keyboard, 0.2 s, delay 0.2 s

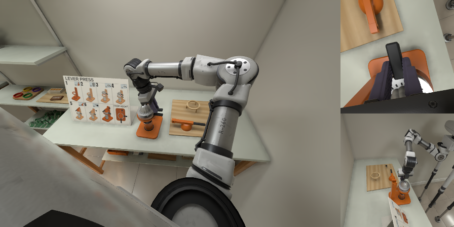R -77 427 429, 30 95 -7, -19 -1 -98, 17. Camera 623, 0 73 68, 100 0 0

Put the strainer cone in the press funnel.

> a1 f6 j2 x17
